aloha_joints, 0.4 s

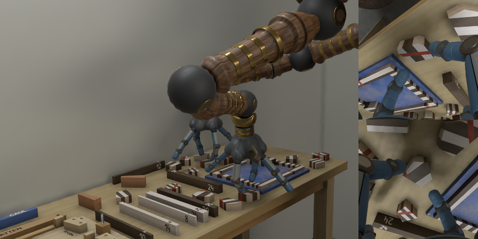R joints 4 69 -92 69 70 -80 -104, 695 133 57, 0 0 -100, -99 15 0, 60, tips 0 -40 179, 146 0 158, 0 40 179, -146 0 158. L joints 90 75 -135 145 41 -68 -6, 339 267 61, 12 -16 -98, -30 94 -19, 53, tips 0 37 179, 146 0 158, 0 -36 179, -146 0 158. Torso joints 431. Base. Camera -682 1308 590, 78 -59 -21, -61 -79 -4
[1.570, 1.304, -2.358, 2.529, 0.714, -1.193, -0.097, 0.27, 0.000, 0.037, 0.179, 0.146, 0.000, 0.158, 0.000, -0.036, 0.179, -0.146, 0.000, 0.158, 0.066, 1.199, -1.614, 1.204, 1.230, -1.401, -1.821, 0.31, 0.000, -0.040, 0.179, 0.146, 0.000, 0.158, 0.000, 0.040, 0.179, -0.146, 0.000, 0.158, 0.431, 0.000, 0.000, 0.000]

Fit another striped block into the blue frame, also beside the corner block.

[1.565, 1.301, -2.355, 2.528, 0.715, -1.197, -0.094, 0.27, 0.000, 0.036, 0.178, 0.146, 0.000, 0.158, 0.000, -0.037, 0.179, -0.146, 0.000, 0.157, 0.067, 1.199, -1.614, 1.203, 1.231, -1.401, -1.822, 0.31, 0.000, -0.040, 0.178, 0.146, 0.000, 0.158, 0.000, 0.040, 0.179, -0.145, 0.000, 0.159, 0.431, 0.000, 0.000, -0.001]
